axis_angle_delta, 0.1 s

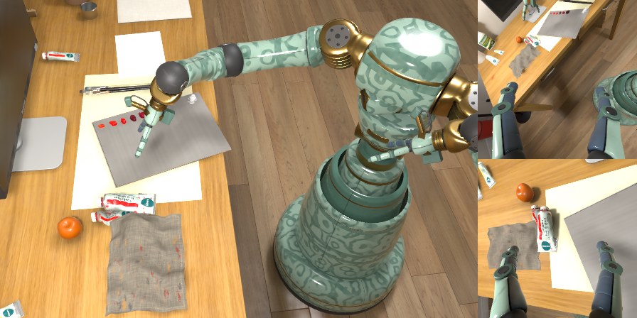R 523 -391 147, 50 -19 -85, -70 -66 -27, 83, tips 0 -50 96, 0 49 97. L 328 69 285, 23 -73 -64, -92 5 -39, 83, tips 0 50 96, 0 -49 97. Camera 959 180 971, -51 -35 -79, -61 79 4

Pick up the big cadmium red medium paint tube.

right position: 2.8 1.7 -0.3; rotation: -0.96 0.07 -0.28 9.4
left position: 0.0 0.0 0.0; rotation: -0.31 -0.95 -0.10 0.1
